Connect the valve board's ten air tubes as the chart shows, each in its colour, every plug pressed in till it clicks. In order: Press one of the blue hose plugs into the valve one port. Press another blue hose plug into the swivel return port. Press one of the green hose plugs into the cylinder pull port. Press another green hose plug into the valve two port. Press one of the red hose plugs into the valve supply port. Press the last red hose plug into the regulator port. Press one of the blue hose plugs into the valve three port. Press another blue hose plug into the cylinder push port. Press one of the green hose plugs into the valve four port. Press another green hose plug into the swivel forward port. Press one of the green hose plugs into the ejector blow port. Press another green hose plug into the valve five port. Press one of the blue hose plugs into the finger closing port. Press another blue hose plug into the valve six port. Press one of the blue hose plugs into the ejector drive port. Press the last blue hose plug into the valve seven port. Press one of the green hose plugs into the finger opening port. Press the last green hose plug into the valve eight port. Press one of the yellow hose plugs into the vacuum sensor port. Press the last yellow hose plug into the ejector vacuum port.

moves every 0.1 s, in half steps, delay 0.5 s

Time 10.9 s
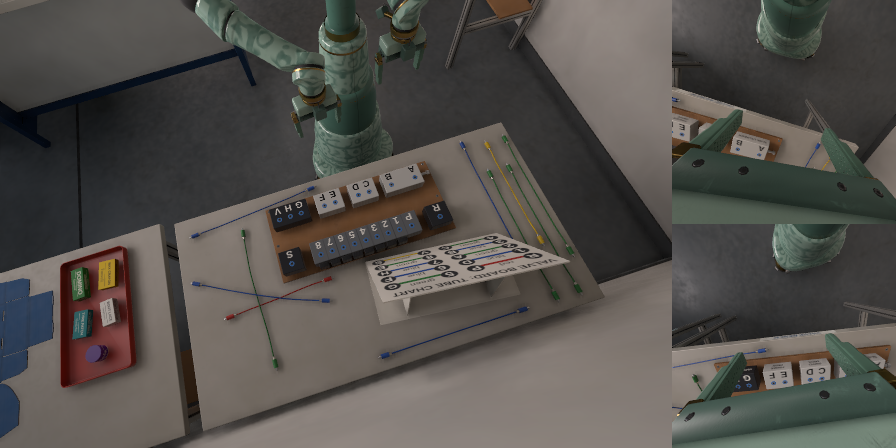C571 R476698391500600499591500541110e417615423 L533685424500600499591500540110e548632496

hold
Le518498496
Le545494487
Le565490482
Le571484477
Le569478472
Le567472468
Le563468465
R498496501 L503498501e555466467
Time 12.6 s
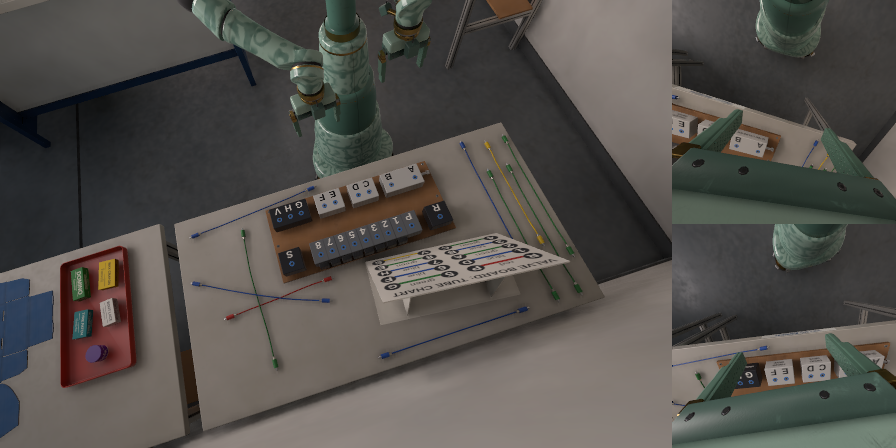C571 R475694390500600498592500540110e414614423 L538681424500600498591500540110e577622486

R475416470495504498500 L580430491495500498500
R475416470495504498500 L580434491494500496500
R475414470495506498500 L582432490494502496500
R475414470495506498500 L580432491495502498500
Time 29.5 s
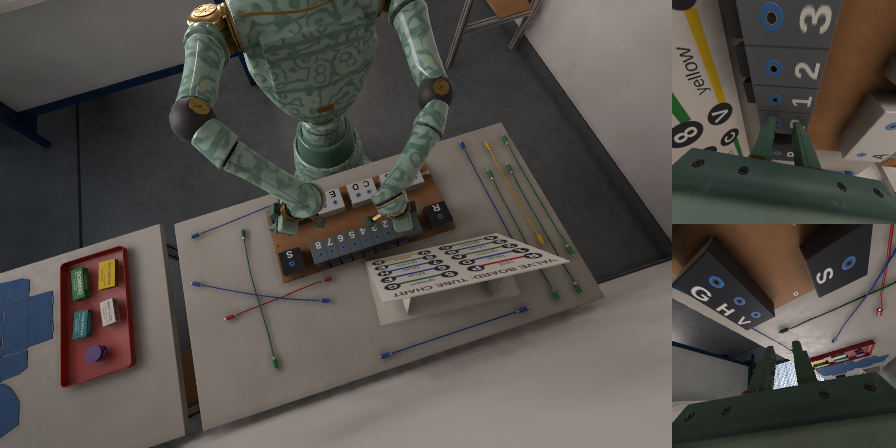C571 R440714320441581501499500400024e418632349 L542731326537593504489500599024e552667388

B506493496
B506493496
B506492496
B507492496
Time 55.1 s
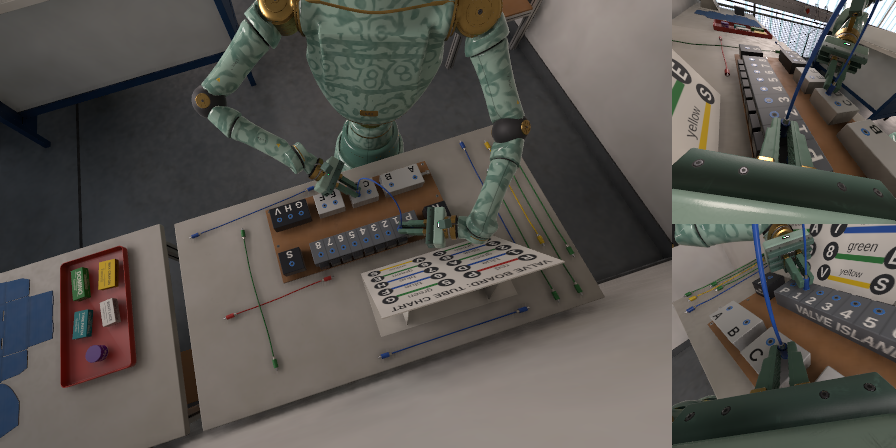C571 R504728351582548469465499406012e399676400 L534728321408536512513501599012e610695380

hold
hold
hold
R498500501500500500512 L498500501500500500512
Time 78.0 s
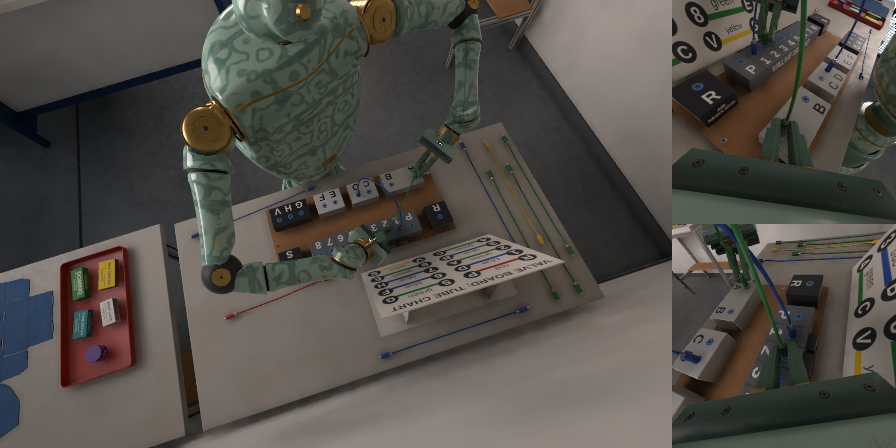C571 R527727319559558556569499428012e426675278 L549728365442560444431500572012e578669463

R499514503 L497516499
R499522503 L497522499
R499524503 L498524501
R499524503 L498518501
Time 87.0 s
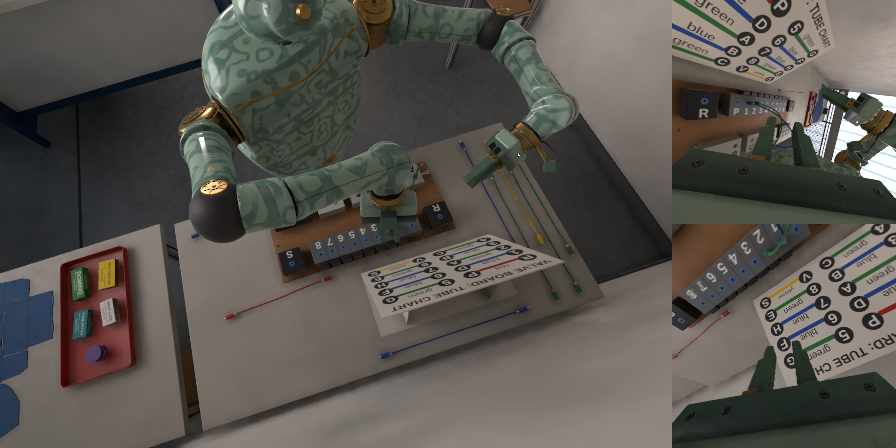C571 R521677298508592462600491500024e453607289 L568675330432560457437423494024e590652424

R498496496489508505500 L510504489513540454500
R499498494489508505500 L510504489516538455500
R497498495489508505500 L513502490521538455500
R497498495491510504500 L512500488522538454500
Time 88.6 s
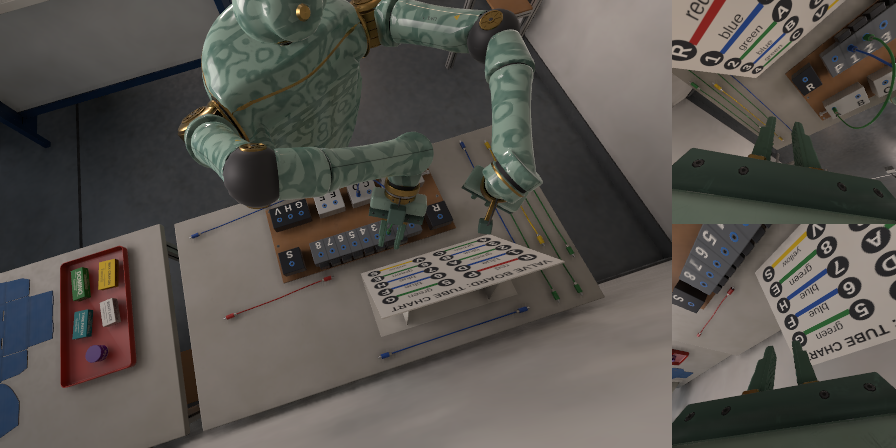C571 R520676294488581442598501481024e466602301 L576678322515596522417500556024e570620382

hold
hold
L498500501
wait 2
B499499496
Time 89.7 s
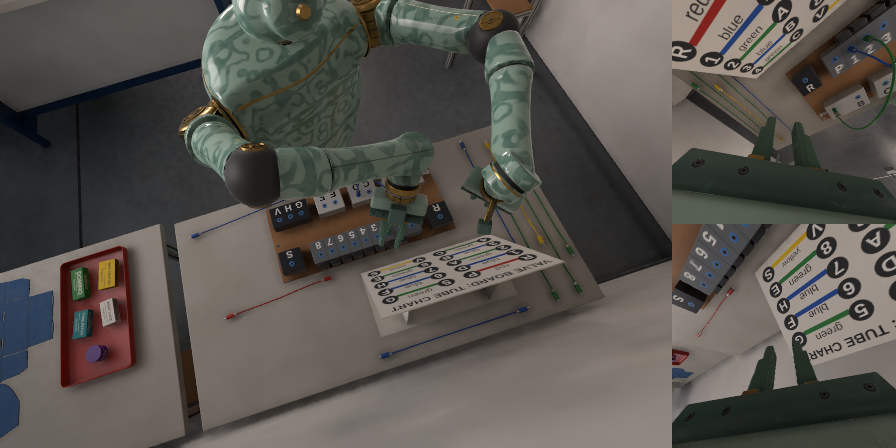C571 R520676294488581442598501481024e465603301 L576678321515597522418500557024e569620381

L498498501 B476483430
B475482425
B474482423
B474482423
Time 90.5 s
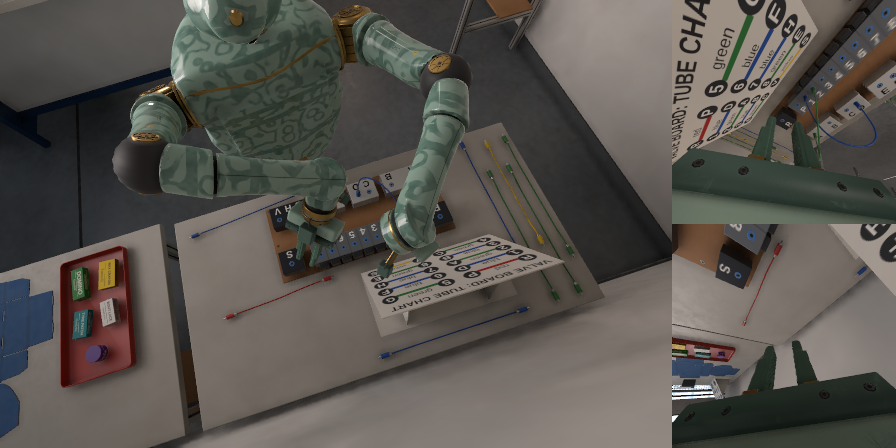C571 R463676285470581450587501450024e414603310 L525678293521596516440500580024e538620352

B488491464
B492494476
hold
hold
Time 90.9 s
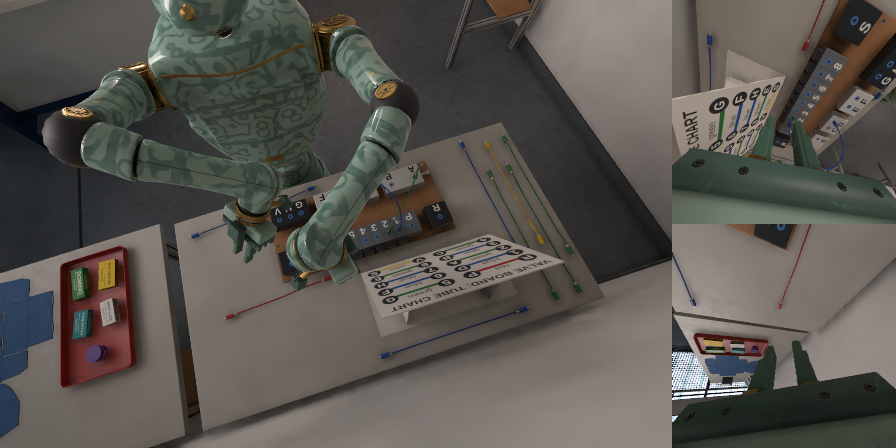C571 R428676290461581456575501434024e385603324 L490678285524596511458500591024e515620340

hold
hold
hold
R497504493500500500509 L499502503
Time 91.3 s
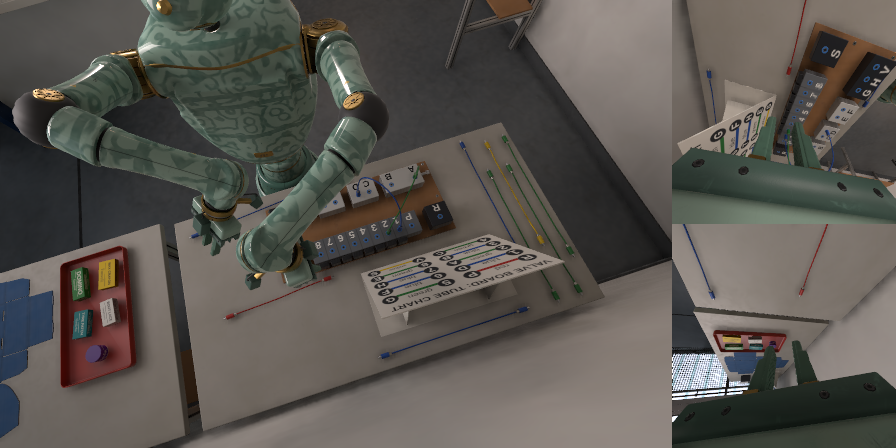C571 R415676293457581459570501428024e374603330 L477678284525596509465500594024e506620337

R493510481 L500510500
R488522466 L499522498
R483532450 L497532499
R480546439 L498544501
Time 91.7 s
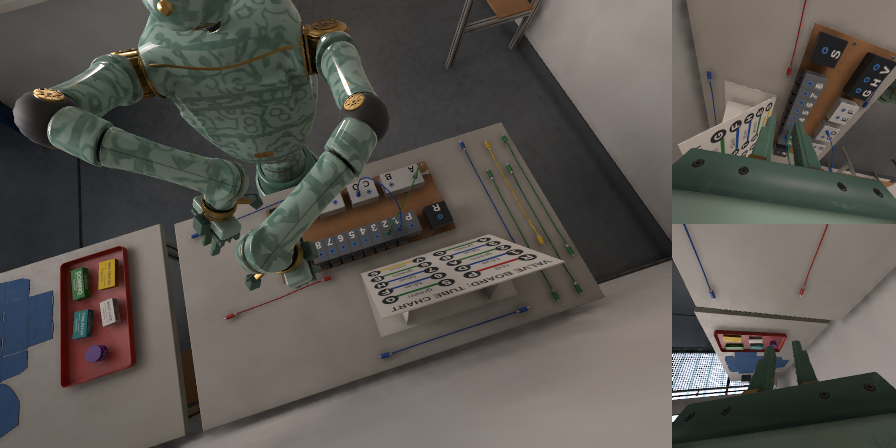C571 R416676293457581460570501428024e375603330 L477678284525596509465500593024e506620337

R477556433497502499500 L498556501
R478568435 L497566499500502500500
R480574439 L497572499
R481576442 L497574499
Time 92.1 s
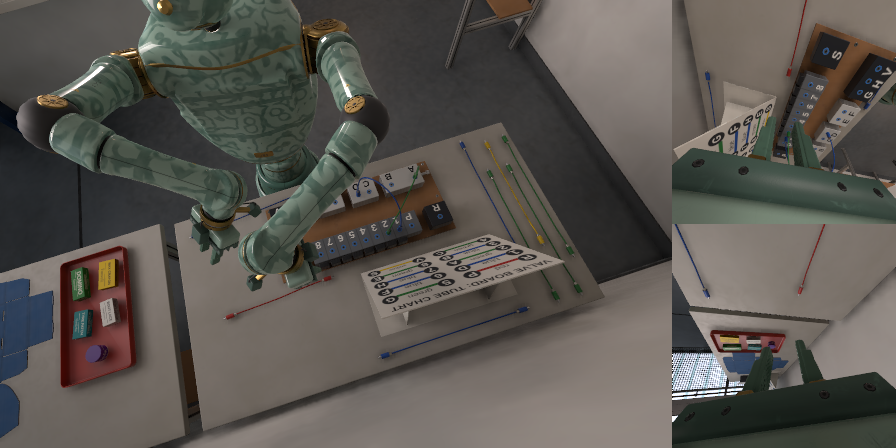C571 R414680286457581460570501428033e374606328 L477682284525596510464500593024e507623336

R481578442 L498576501
R482580449 L498578501
R485582454 L498580501
R488582466 L498578501498502501500
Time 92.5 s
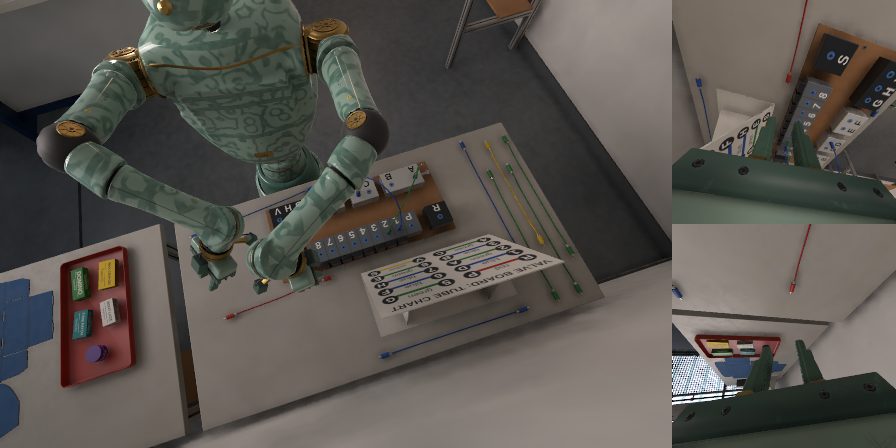C571 R409694272457581460569501427033e375618323 L477696283525596510465500594024e507630334

R492582479499502498500e508576494 L498578501
R498570490e503572496 L499568503
R501554497e502556499 L501552502
R501536502e503532501 L501534502
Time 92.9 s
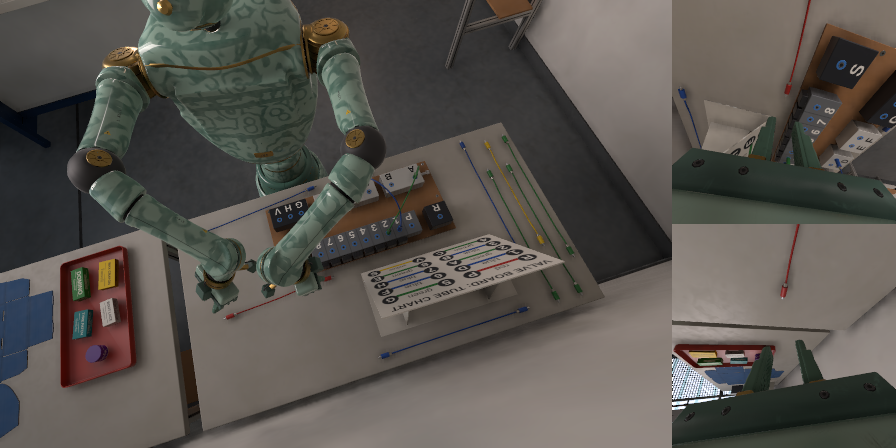C571 R406711261457581460569501427033e377633319 L476713283525596510465499594024e506641333

R501520502 L500518500
L498508501
R498502501
R498500501
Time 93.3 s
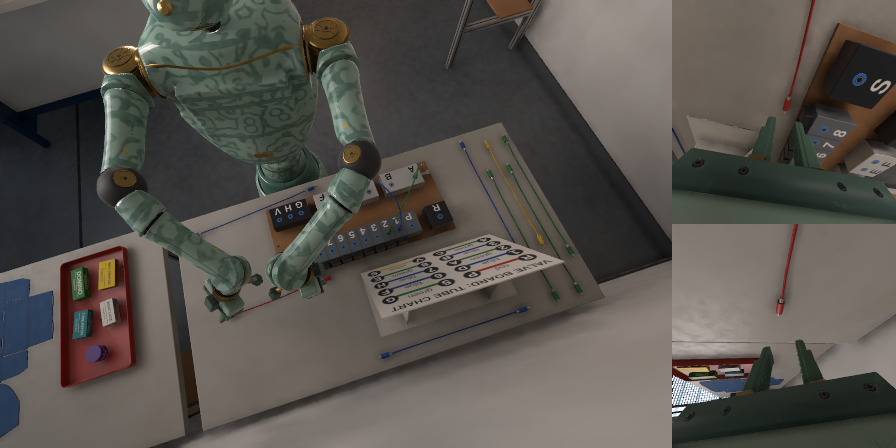C571 R405726257457581461568500426033e379647318 L476727283525597509466500594024e504650333

hold
hold
hold
hold
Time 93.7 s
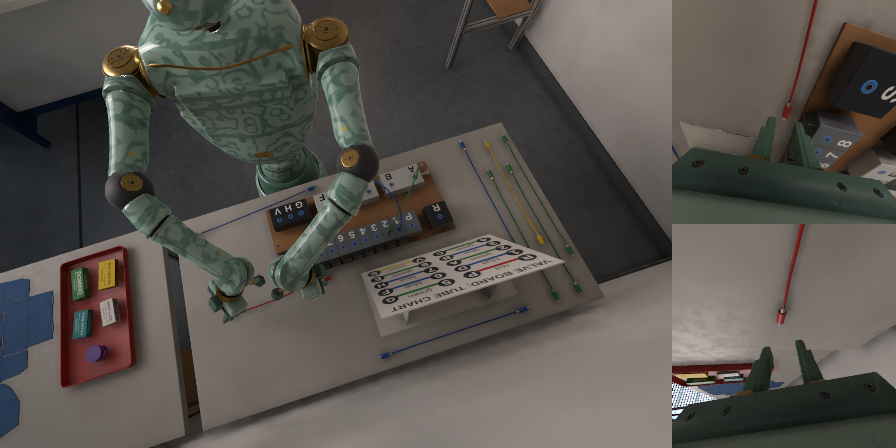C571 R405729257457581460568500427033e379649319 L476730283524597509466500594024e503652333

R501504502 L502504504
R503512501 L504510505
R503524501498498501500 L505518506500502500500
R502534499 L506524508
R503536501 L507524510500502500500
R503532501500498500500 L506520508
R503522501 L504512505
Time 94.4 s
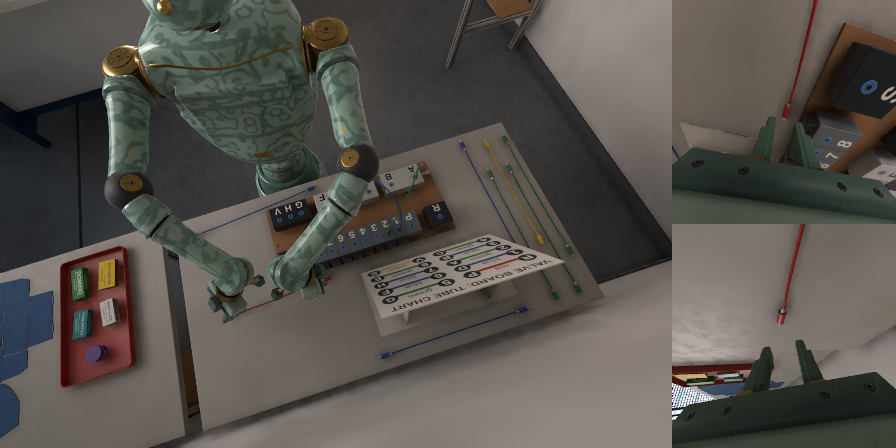C571 R405730258457581460568500427033e379650319 L476731283524597509466500594024e504653333

R500512500
R500504500
hold
hold
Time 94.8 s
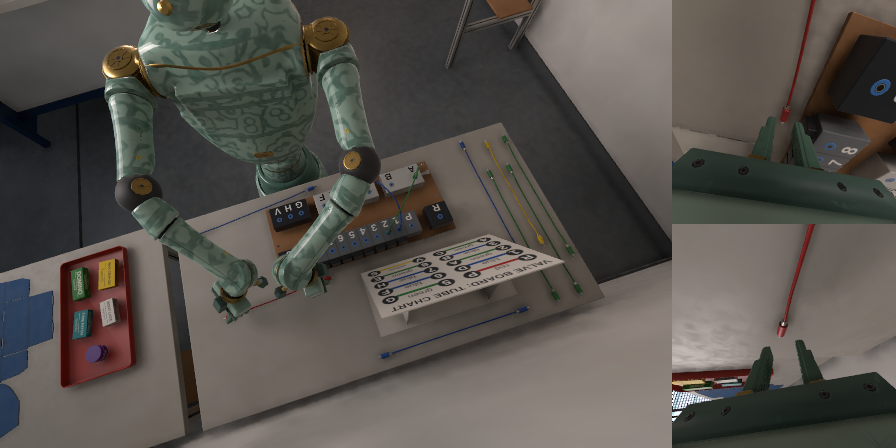C571 R405737257457581459569500427033e382656320 L478736285525597508467500594024e505655333

hold
R498500501 L500502500
R498506501 L500508500
R501510502 L499510503
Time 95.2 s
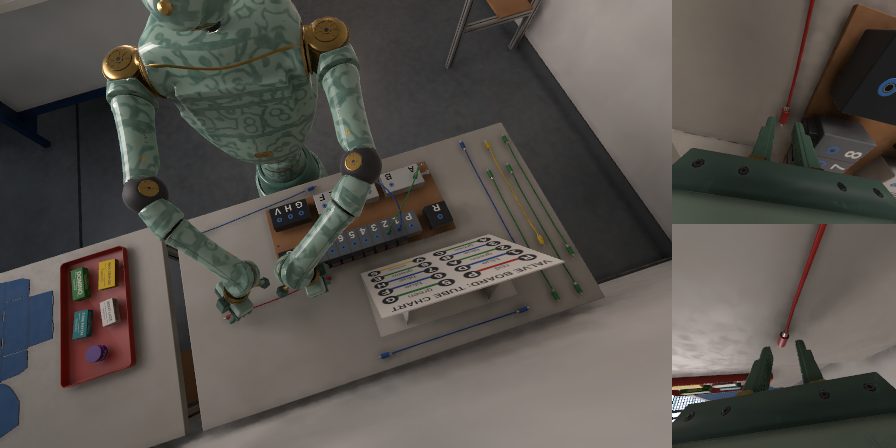C571 R405740257457581459569500428033e382658320 L478737285525597508467500594024e505656333

R501510502 L499510503
R501510502 L501510502
R500510500 L500510500
R500510500 L500510500
R500510500 L500510500
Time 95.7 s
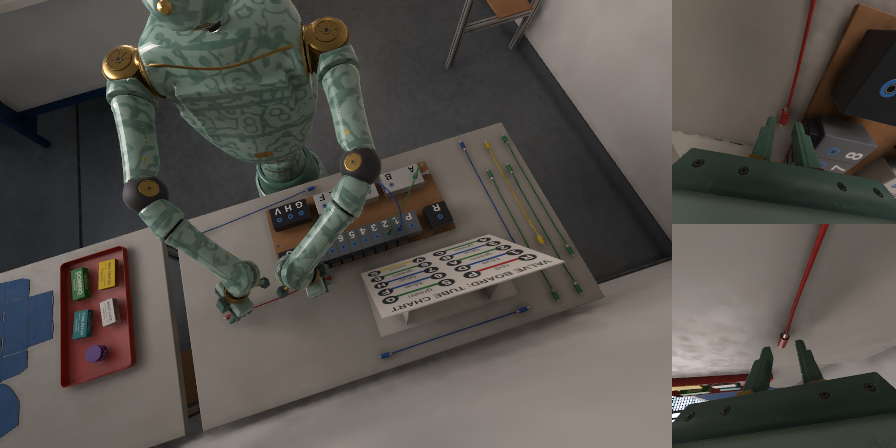C571 R405741257458581459569500428033e383659320 L478738285525597508467500594024e505657333

R499512503 L499512503
R499498503 L498496501
hold
hold
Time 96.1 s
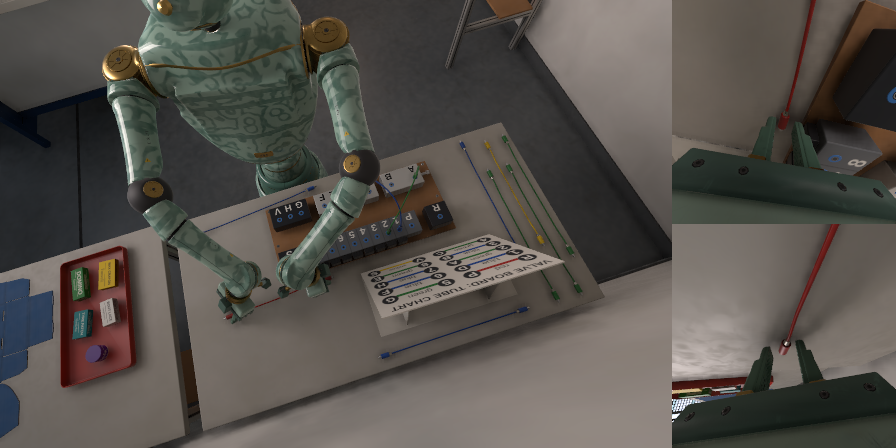C571 R405743257457581459569500428033e383661321 L478740285525597508467500594024e504658334

hold
hold
hold
hold
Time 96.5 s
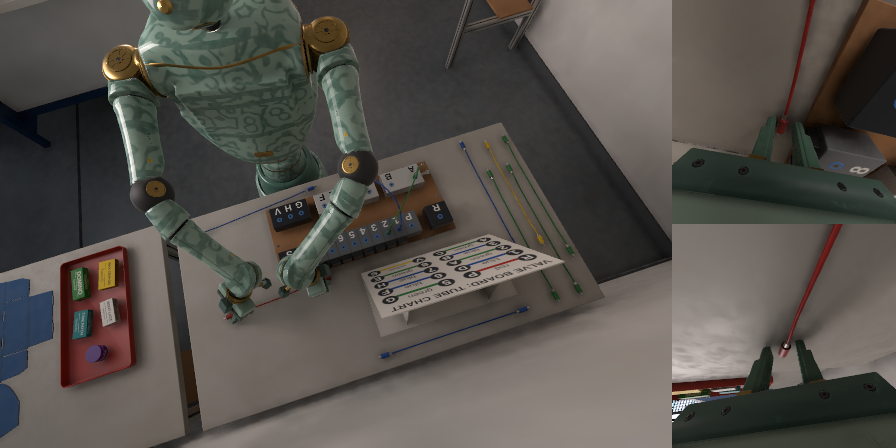C571 R405743257457581459569500428033e383660321 L478741285525597508467500594024e504658334

L501504502
L499510503
L498512501
L500510500
L500510500
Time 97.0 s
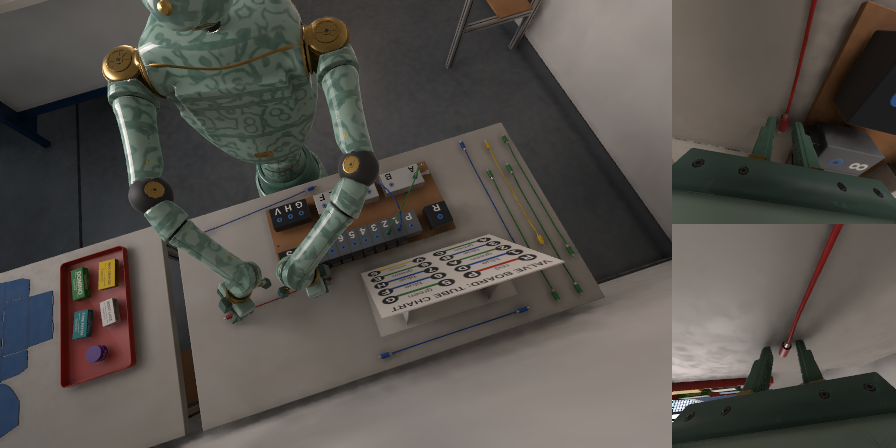C571 R405743257458581459569500428033e383661321 L478741285525597508467500594024e504658334

L501510502
L499512503
L500498500
hold
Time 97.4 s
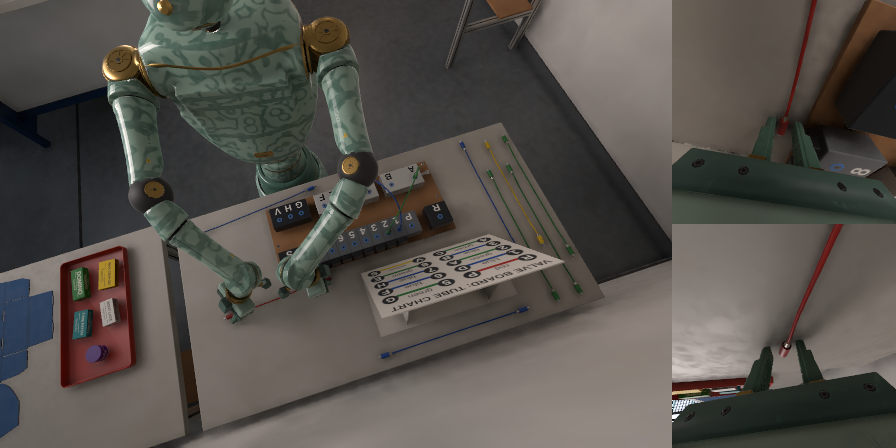C571 R405743257457581459569500428033e383660321 L478743285525597509467500594024e503660334

hold
L499500503
hold
hold
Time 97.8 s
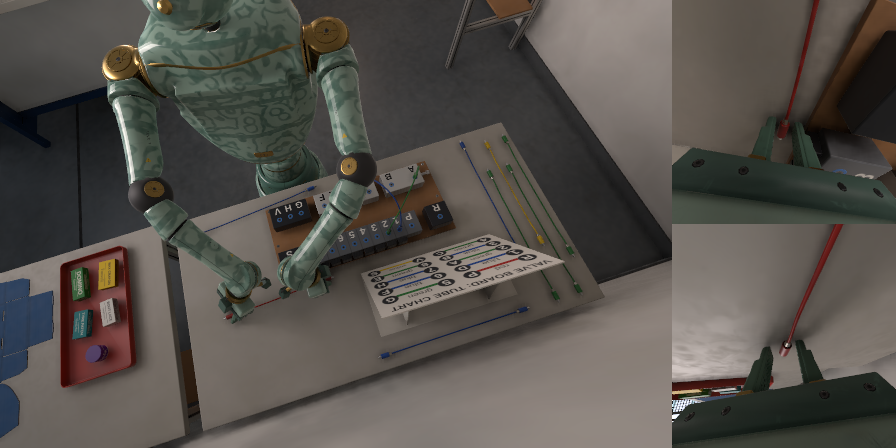C571 R405743258458581459569500428033e383661321 L478744285525597508467501594024e503660334

R500500500500500500467 L501498502500502500476
hold
R501498502 L500500500500500500500
hold
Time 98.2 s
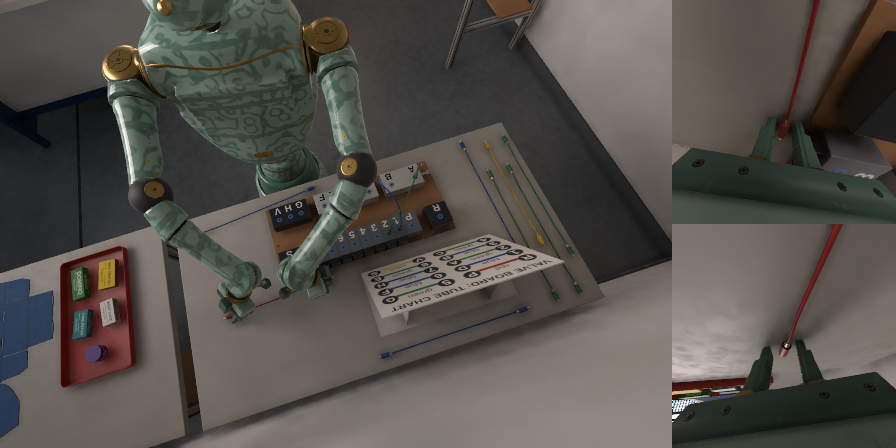C571 R405743257458581459569500428033e383660321 L478744285525597508467500594024e503660334

hold
hold
R501494502 L498494501
R502486504 L496486500
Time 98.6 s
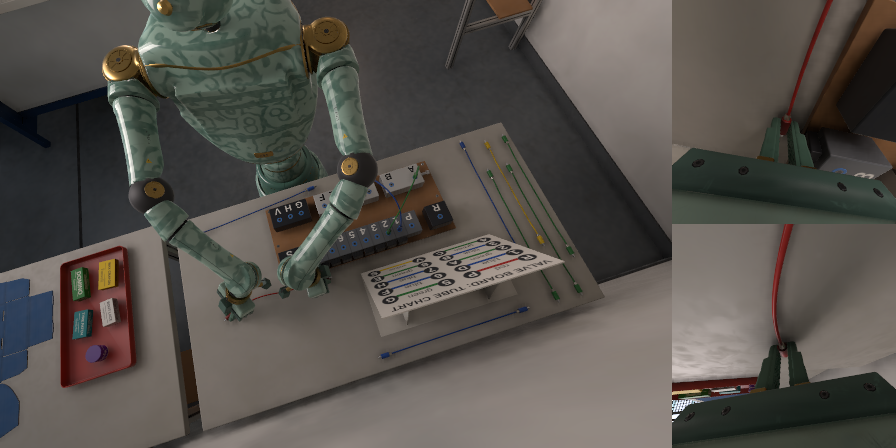C571 R405743257457581459569500428012e383661321 L478744285525597508468500595012e503660334

R503472505 L495472498501500502500
R505458506500500496500 L493458499500500504500
R507440506502502490500 L494440501500500509500
R507426506503504483500 L494426501499502516500
R512414506503506474500 L500412504499502525500
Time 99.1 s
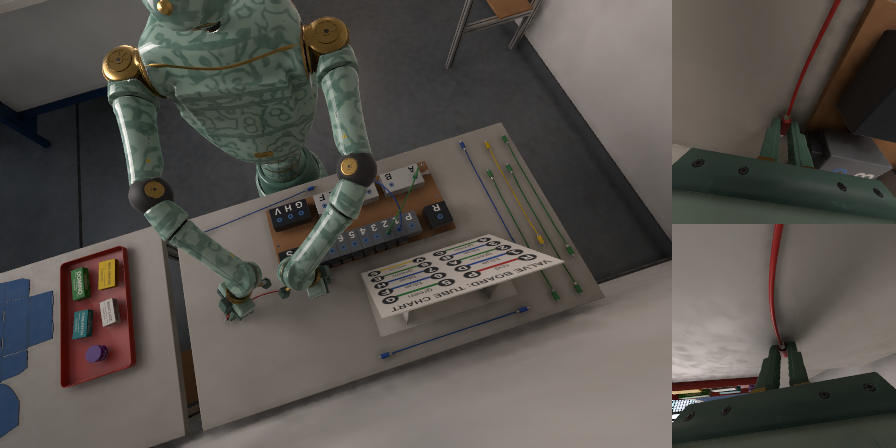C571 R406743257458581459569500428012e383659321 L478743285525597508468500595012e503659334

R516406506504508467500 L509404509499502529500
R528400509505510464500 L518400514497504535500
R538402511508510461500 L525400519496504537500
R549404514509510458500 L531402523497504539500
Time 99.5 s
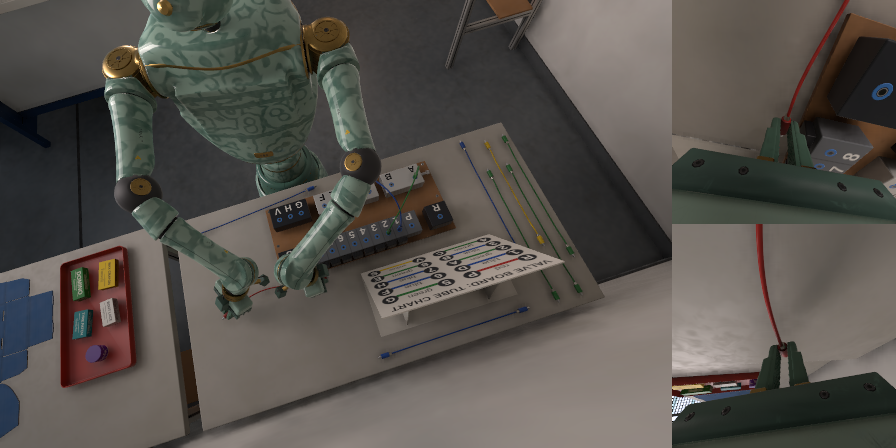C571 R407733258461583460569497427012e377649318 L476733285520598508468499595012e508652334

R554406516511510457500 L535404528497504539500
R561412517512512459500 L538408528496504542500
R571412519514512456500 L541410531495504545500
R580420524518512454500 L543418535493506545500
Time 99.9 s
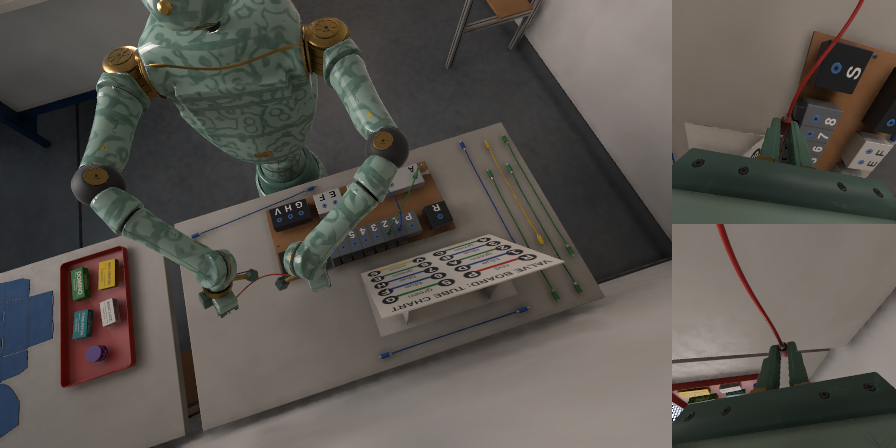C571 R411713260480591464562483423012e365636318 L478713287498600504472495596012e526643341

R585428526519512451500 L543424535492506548500
R594442530522514452500 L543438535491504551500
R601456531523514451500 L540450534491504551500
R606472536525512455500 L535466528490504549500
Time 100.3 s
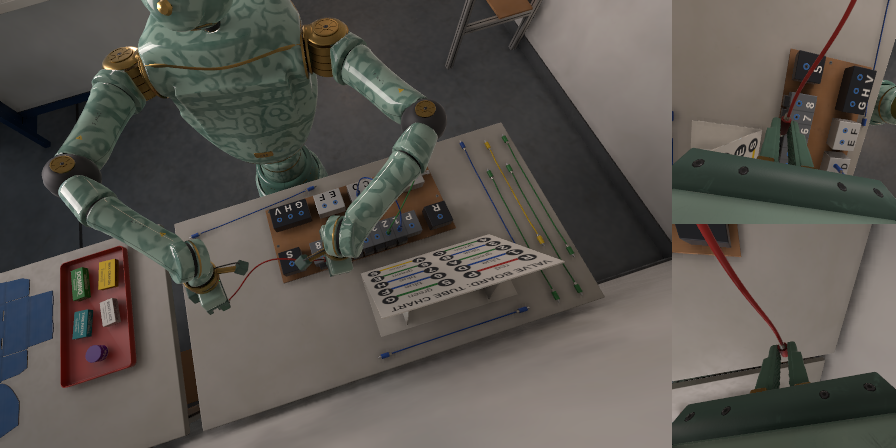C571 R423693263506596472549473417012e361631319 L486693292469595501477492597012e544640355

R607482540526510457500 L531478523489502547500
R610490541528508456500 L532486525489502547500
R607494540530508457500 L535490528488502545500
R599494537529508459500 L540490528488502544500
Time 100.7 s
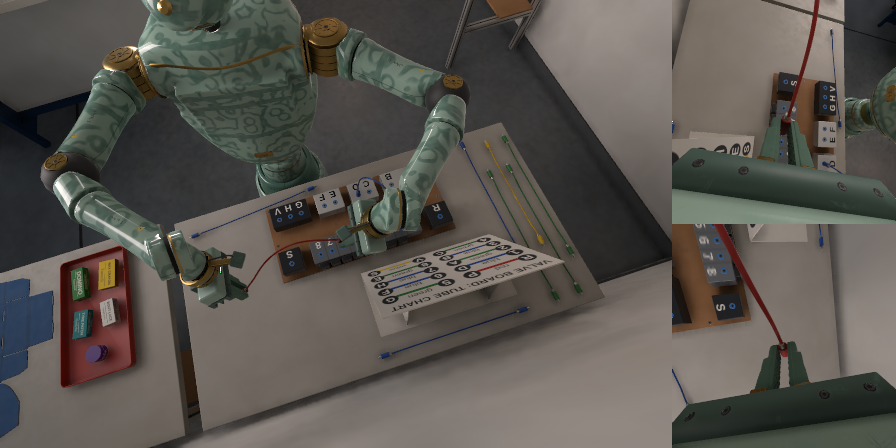C571 R442679269536592484531472409012e363633318 L495678300439579496483492598012e555644371

R586494532528508465500 L540490528488500541500
R562496524521504474500 L531492523492500530500
R540498514514502482500 L520496515496500520500
R519500507506502490500 L508498507
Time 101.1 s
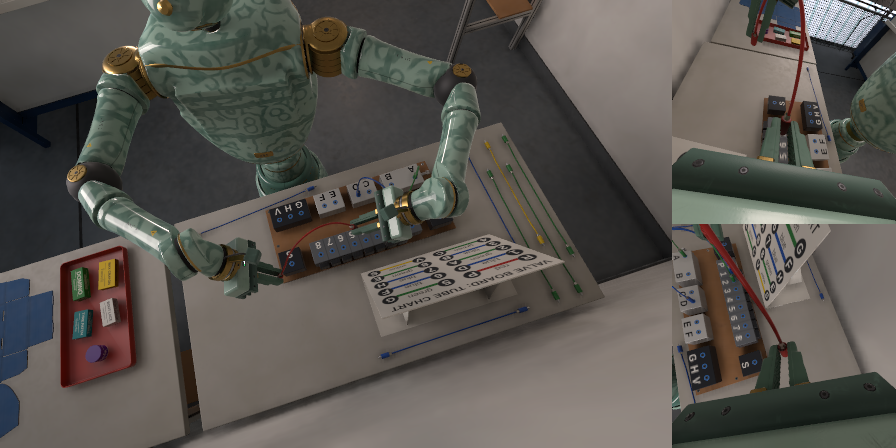C571 R465675278562578498517484403012e371643318 L502673305416553492488495599012e560649382

hold
hold
hold
hold
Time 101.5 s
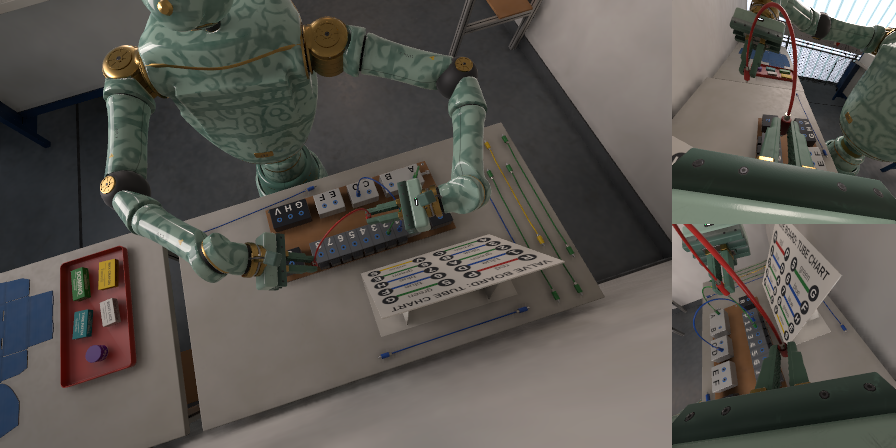C571 R481674283578563508512499401012e379651319 L509672310405530489489500599012e562652389

B500505504
B499515511
B498525518
B497533524
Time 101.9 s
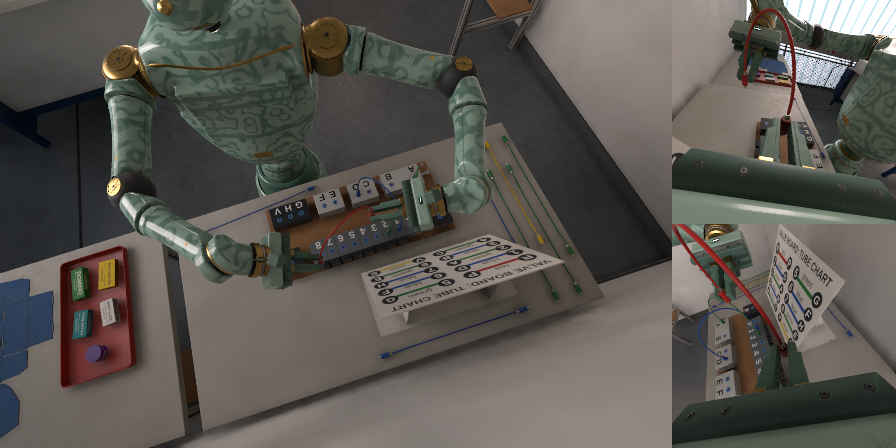C571 R482674284579560509511500401012e379651319 L510672310405528489489500599012e562652389

B496539528
R498498501 B495544531
B495545532
B496543531
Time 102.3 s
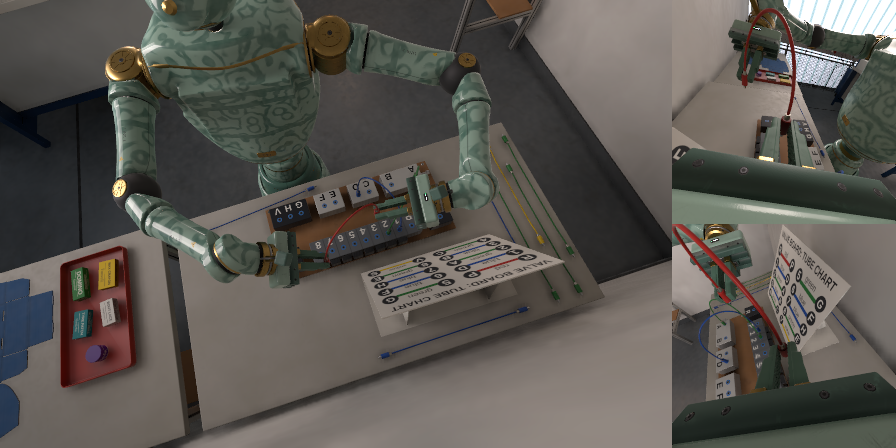C571 R491674286579560511514500401012e387652318 L518672314405528487486499599012e569652394

B497538528
B497531523
B498523516
B499513509
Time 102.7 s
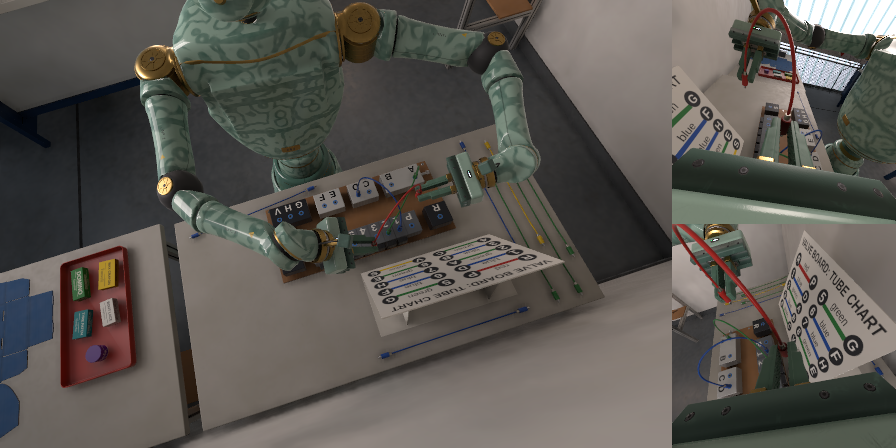C571 R520674297578560518522500403012e413651320 L545672327406528478477500597012e587652411

hold
hold
hold
hold
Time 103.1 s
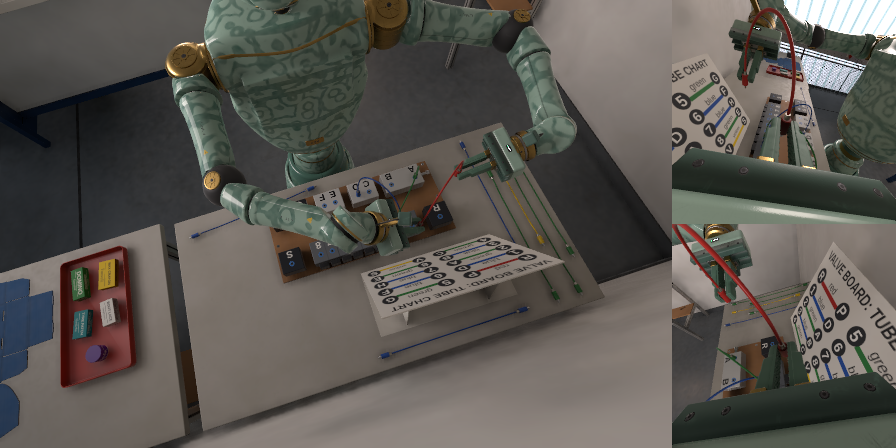C571 R542674307576560523529500404012e434651322 L564672338408528472471500596012e601652425

R501500502 L501502502
R498508501 L498508501
R498522501 L498520501
R498542501 L498542501
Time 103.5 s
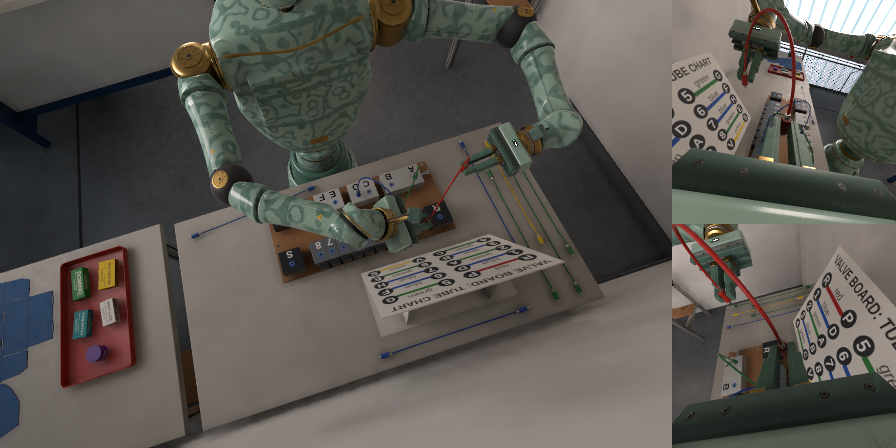C571 R543674307576560524530500404012e435651322 L565672339408528471470499595012e602652426

R501560502 L498562501
R501578502 L498582501
R498588501 L499594503
R498594501 L499600503
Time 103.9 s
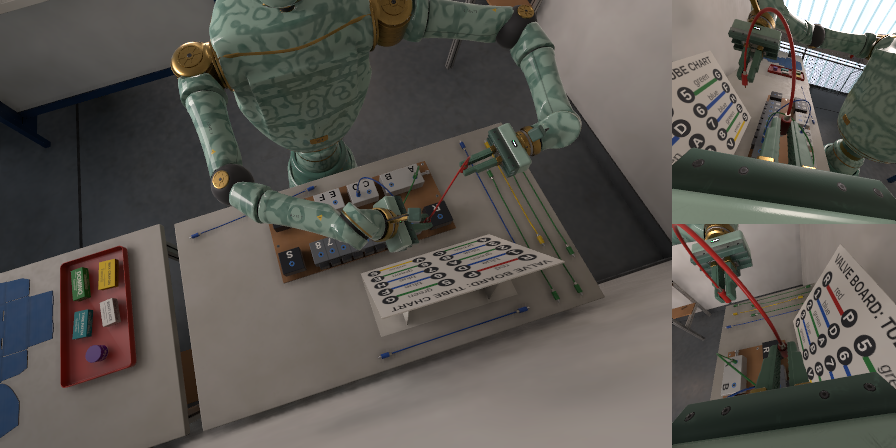C571 R543676307576560524530500404012e435653322 L565674339408528471470499595012e602653426

R499596503 L498600501
R499596503 L498598501
R498588501 L499592503499500498500
R498576501 L499578503e487530477
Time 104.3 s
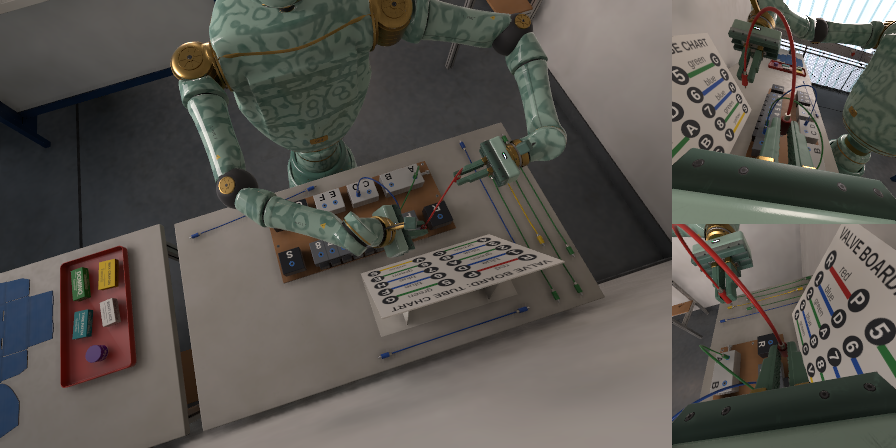C571 R543692308576560524530500405012e435662324 L565690339408527472470499595012e601658424

R499558503 L498560501e489522477
R498536501 L498536501
R498518501 L498518501500500500500
L498508501
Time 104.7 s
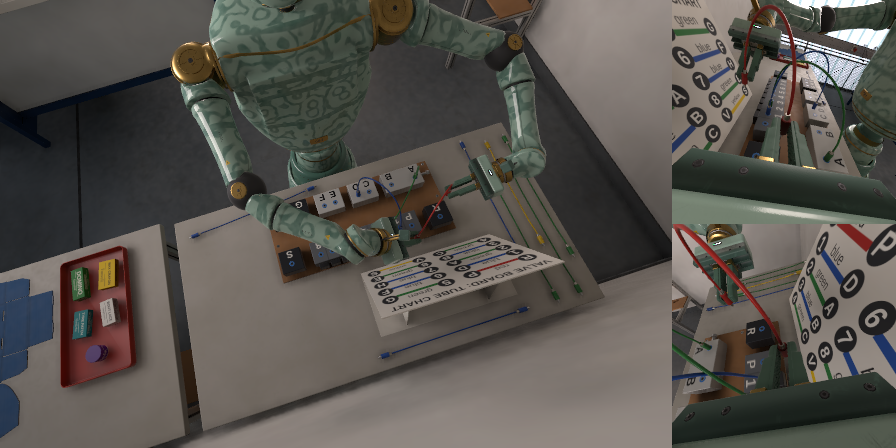C571 R543712307576560524530500405012e437672328 L565711339408527472470500595012e598667419

hold
R500500500
hold
hold
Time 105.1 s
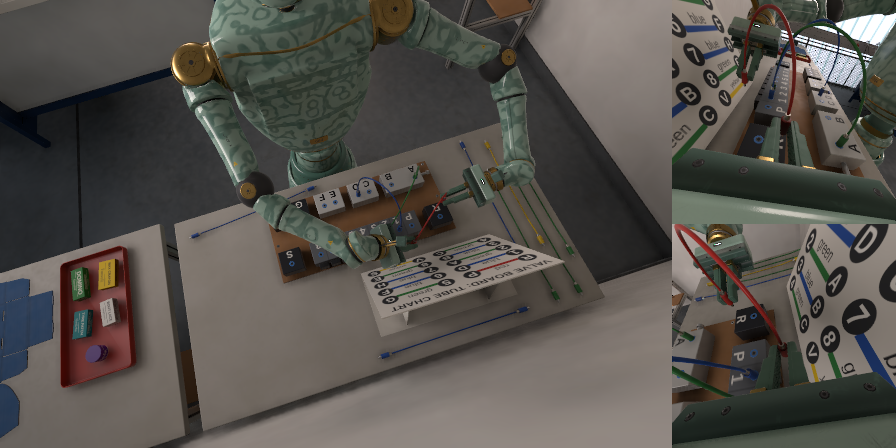C571 R543721308576560524530500404012e439676331 L565720339408527471470500595012e596670415

hold
hold
hold
L501498502
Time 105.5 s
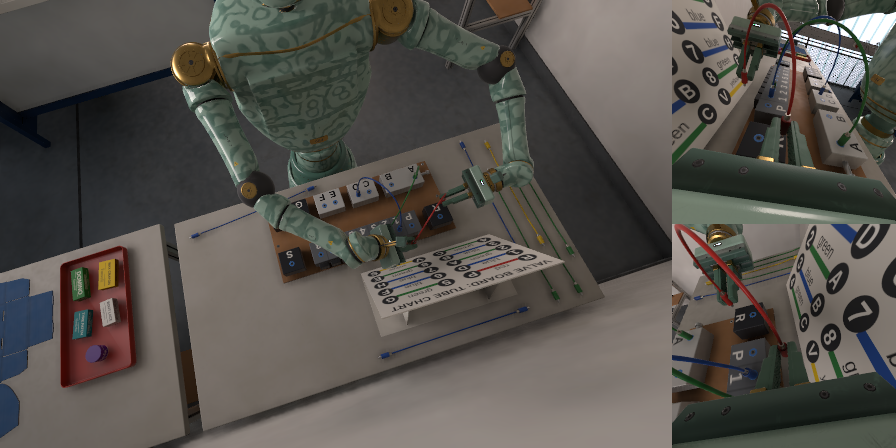C571 R543722308576560524530500404012e440676331 L565721339408527472470500596012e596671415

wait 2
L500498500
hold
R499498503
R501498511 L500500496
R501500521 L500500491
R503502539 L500500482
R505502553 L503500474
R505502557501500497500 L502500472498500501500
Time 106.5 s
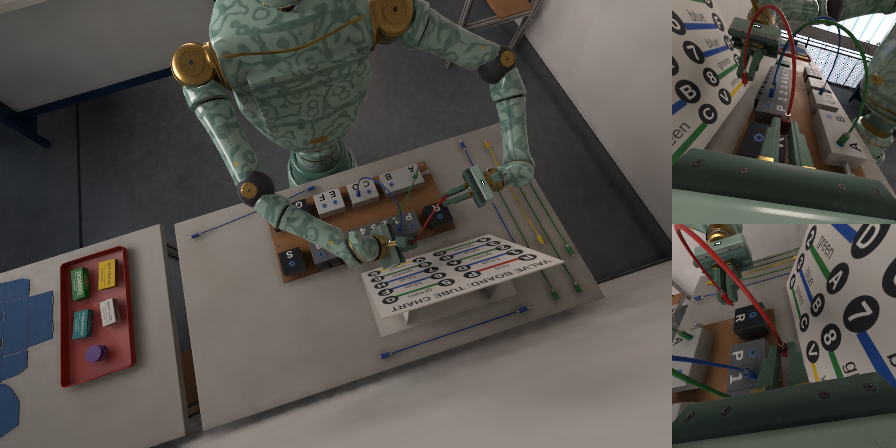C571 R543722308576560524529500404012e440676331 L565721339408527472470500596012e596671415

R503504554 L503502474
R503506539 L502508481
R501510526 L501512488
R501514517 L500514496500500500500
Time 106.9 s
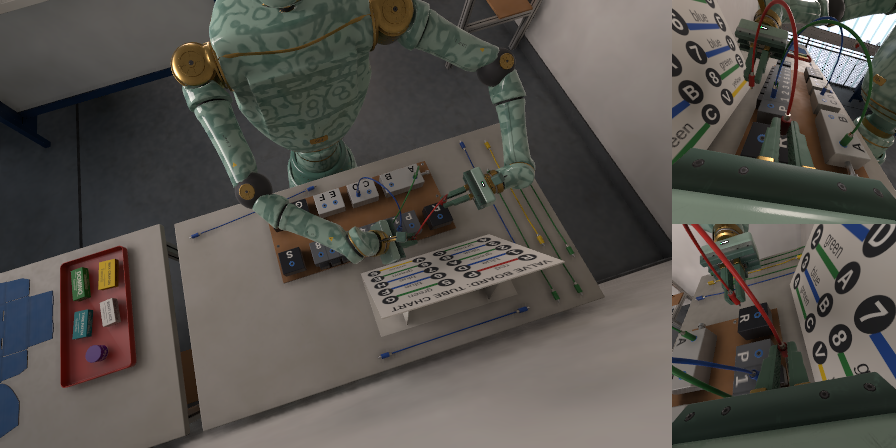C571 R544722313576560523529500404012e436678330 L566721336408527472471500596012e595672411

R500518509 L499516498
R500520504 L498518501
R501520502 L498518501
R501518502 L500514500
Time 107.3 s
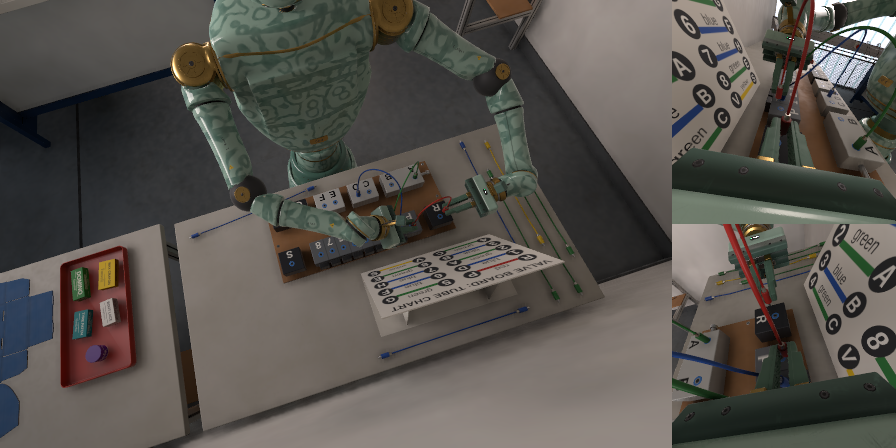C571 R545723323577559524529500404012e433680330 L566722331408527472471500596012e592674406

R500520500 L500510500
hold
hold
L502500499
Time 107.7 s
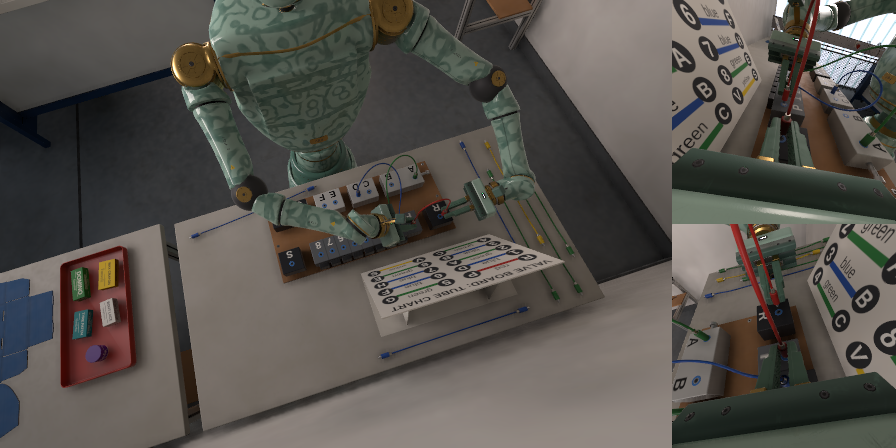C571 R545726324577559524529500404012e434682331 L566726331408527472471500596012e590676404

hold
hold
hold
R500518500 L502508499
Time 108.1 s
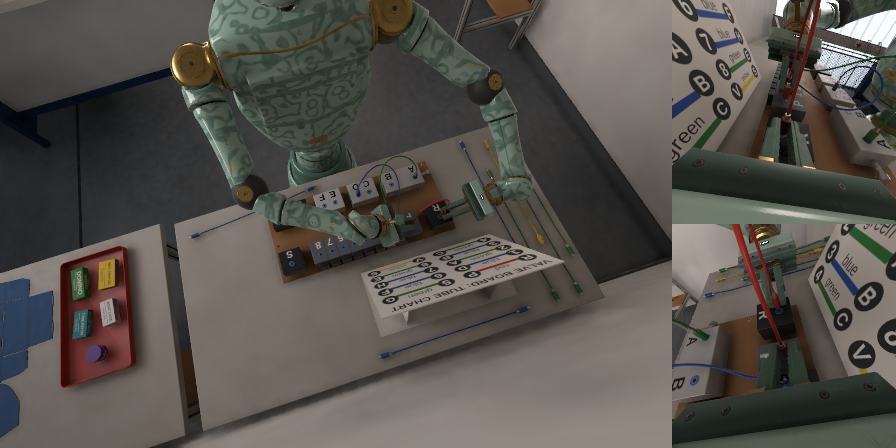C571 R545727324577559524530500405012e434682332 L566728331408527472471501596012e589677403

R500520500 L502514499
R500522500 L502518499
R500524500 L502522499
L502522499503500496500
